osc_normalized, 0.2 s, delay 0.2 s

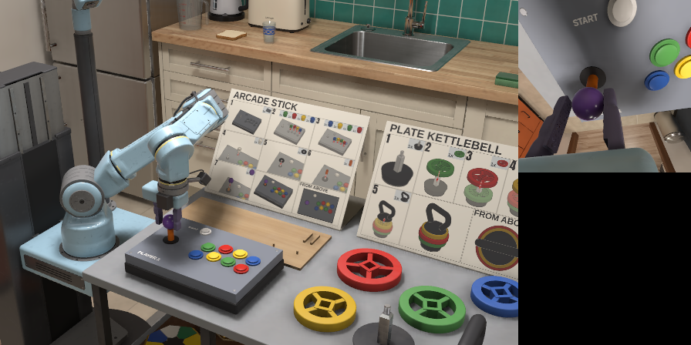R 458 -110 106, 0 0 -100, 100 -1 0, 41. Camera 1314 -1195 912, -45 77 -44, 86 51 1

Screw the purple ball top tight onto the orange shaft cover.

[-0.025, 0.041, -0.001, 0.002, 0.001, 0.713, -0.15]
